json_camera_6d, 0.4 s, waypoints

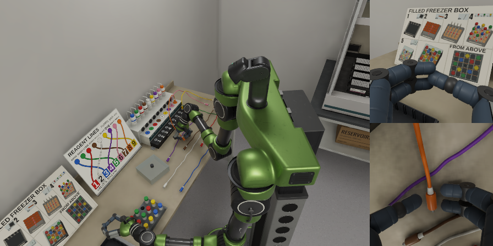R -12 101 1860, 4 70 72, 84 -41 36, 23, tips 0 -20 129, 12 19 131, -12 19 130. L -373 469 1274, -99 1 12, 9 -61 79, 0, tips 0 5 128, 12 -4 131, -12 -4 131. Base. Camera 2121, -7 -74 -67
{"right": {"position": [-0.012, 0.101, 1.860], "rotation": [-0.545, -0.586, 0.600, 0.838, -0.414, 0.356], "gripper": 0.023, "thumb": [0.000, -0.020, 0.129], "index": [0.012, 0.019, 0.131], "middle": [-0.012, 0.019, 0.130]}, "left": {"position": [-0.373, 0.469, 1.274], "rotation": [-0.086, -0.790, -0.607, 0.088, -0.612, 0.786], "gripper": 0.000, "thumb": [0.000, 0.005, 0.128], "index": [0.012, -0.004, 0.131], "middle": [-0.012, -0.004, 0.131]}, "base": [0.000, 0.000, 0.000]}

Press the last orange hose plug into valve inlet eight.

{"right": {"position": [-0.012, 0.106, 1.864], "rotation": [-0.545, -0.587, 0.599, 0.838, -0.415, 0.355], "gripper": 0.021, "thumb": [0.000, -0.018, 0.129], "index": [0.012, 0.017, 0.131], "middle": [-0.012, 0.017, 0.130]}, "left": {"position": [-0.373, 0.469, 1.274], "rotation": [-0.085, -0.790, -0.607, 0.088, -0.613, 0.785], "gripper": 0.000, "thumb": [0.000, 0.006, 0.128], "index": [0.012, -0.003, 0.130], "middle": [-0.012, -0.003, 0.130]}, "base": [0.000, 0.000, 0.000]}
